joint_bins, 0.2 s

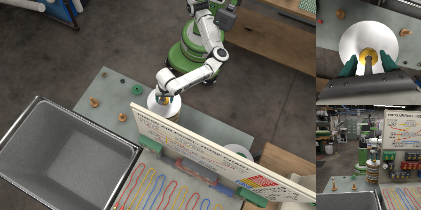R joints -44 88 74 75 -80 -101 128, 907 55 326, 9 3 -100, 39 -92 1, 68. Torso joints 391. Base. Camera 1382 263 1548, -33 -17 -93, -44 90 -1

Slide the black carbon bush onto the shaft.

120 128 128 147 139 140 135 183 128 128 128 128
